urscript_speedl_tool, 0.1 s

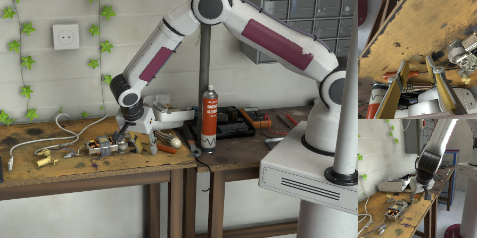R -87 823 1659, 18 86 47, -94 0 35, 37. Camera 845, 1 40 92, 100 -2 0

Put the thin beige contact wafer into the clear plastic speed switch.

speedl(in_tool([0.000, 0.000, 0.000, 0.01, -0.01, 0.03]), a=5)
rq_move(207)
